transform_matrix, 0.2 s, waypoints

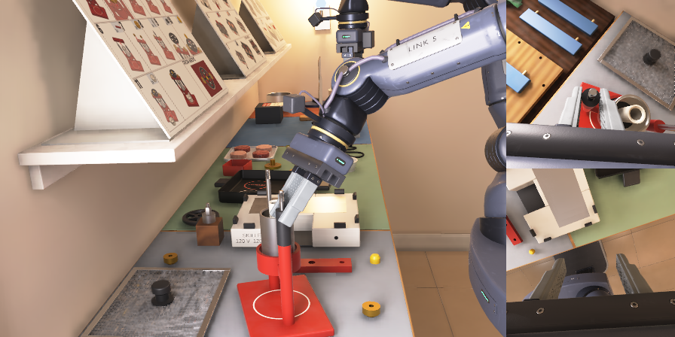R 401 -250 317, 0 0 -100, -26 -97 0, 64. L 519 243 198, 53 32 -78, 52 -85 0, 21. Base. Camera 430 1012 500, 16 -95 -28, -99 -15 -7
right matrix: 0.967 -0.256 -0.003 0.401 -0.256 -0.967 0.002 -0.250 -0.003 -0.002 -1.000 0.317; gripper: 0.064
left matrix: 0.668 0.525 0.528 0.519 0.412 -0.851 0.325 0.243 0.620 0.001 -0.785 0.198; gripper: 0.021
base: 0.000 0.000 0.000

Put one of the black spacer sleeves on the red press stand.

right matrix: 0.967 -0.256 -0.003 0.406 -0.256 -0.967 0.003 -0.268 -0.003 -0.002 -1.000 0.307; gripper: 0.044
left matrix: 0.668 0.525 0.527 0.519 0.412 -0.851 0.325 0.243 0.619 0.000 -0.785 0.197; gripper: 0.032
base: 0.000 0.001 0.000
